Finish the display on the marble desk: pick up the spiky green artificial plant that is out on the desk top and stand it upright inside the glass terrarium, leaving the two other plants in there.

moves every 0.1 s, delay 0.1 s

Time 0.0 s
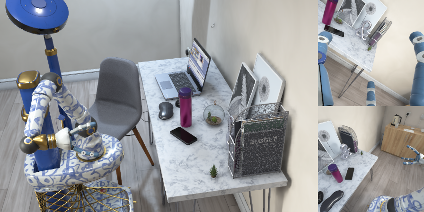C531 R422728573596507529529490405142t500418647i571541647m429541647e370695630

hold
R500498500
R500493500e500493500
R500487500e499486500
R500481500e500481500
R500476500e501479501
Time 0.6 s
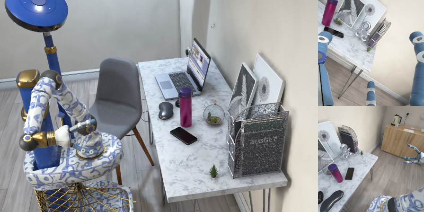C531 R422722573596507528529490405142t500418647i571541647m429541647e370690630

R500475500e502478501
R500476500e501479500
R500479500e500480500
R500481500e500480500
R500480500e500480500
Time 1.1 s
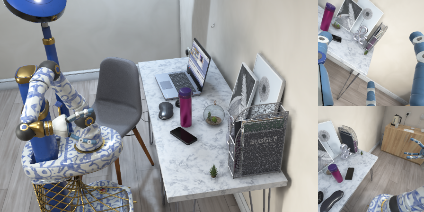C531 R422710573596507528529490405142t500418647i571541647m429541647e370679631

R500479500e500480500
R500480500e500480500
R501481500e499480500
R501480500e499480500
R500479500e500480500
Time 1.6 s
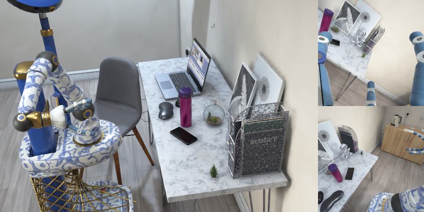C531 R422699573596507529529490405142t500418647i571541647m429541647e370668631

R500481500e500480500
R500482500e500480499
R500486500e498481499
R500491500e498487499
hold
